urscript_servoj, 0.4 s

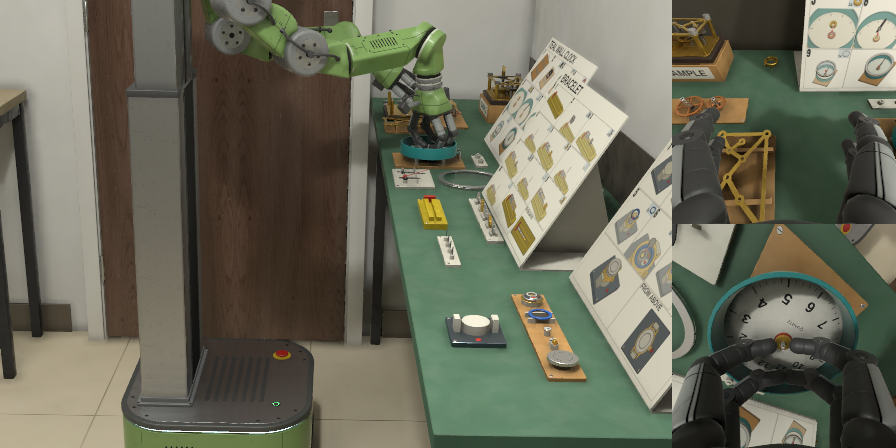R joints -26 -2 40 59 35 -105 -66, 503 23 30, 14 11 -98, -59 81 1, 11, tips 19 -14 130, 18 13 131, -18 6 129, -18 -6 129. L joints 20 -44 44 91 41 -49 68, 500 268 95, 82 -3 -57, -4 -100 0, 126, tips 18 79 144, 18 -79 144, -18 -79 144, -18 79 144. Torso joints 790. Base. Camera 267 -2130 587, 0 94 -33, 100 0 2
servoj([-0.4619, -0.0330, 0.6917, 1.0335, 0.6152, -1.8378, -1.1558]) # right
rq_move(233) # right
set_thumb([0.019, -0.014, 0.130]) # right
set_index([0.018, 0.013, 0.131]) # right
set_middle([-0.018, 0.006, 0.129]) # right
set_ring([-0.018, -0.006, 0.129]) # right
servoj([0.3534, -0.7657, 0.7758, 1.5883, 0.7126, -0.8559, 1.1892]) # left
rq_move(0) # left
set_thumb([0.018, 0.079, 0.144]) # left
set_index([0.018, -0.079, 0.144]) # left
set_middle([-0.018, -0.079, 0.144]) # left
set_ring([-0.018, 0.079, 0.144]) # left
set_torso([0.790])
set_base([0.000, 0.000, 0.0000])

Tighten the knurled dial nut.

servoj([-0.5085, -0.0408, 0.7713, 0.9298, 0.4735, -1.8590, -0.2048]) # right
rq_move(255) # right
set_thumb([0.019, -0.007, 0.127]) # right
set_index([0.018, 0.002, 0.125]) # right
set_middle([-0.018, -0.001, 0.126]) # right
set_ring([-0.018, 0.002, 0.125]) # right
servoj([0.3528, -0.7660, 0.7769, 1.5888, 0.7115, -0.8566, 1.1912]) # left
set_thumb([0.018, 0.078, 0.144]) # left
set_ring([-0.018, 0.079, 0.143]) # left
set_base([0.000, 0.000, -0.0001])
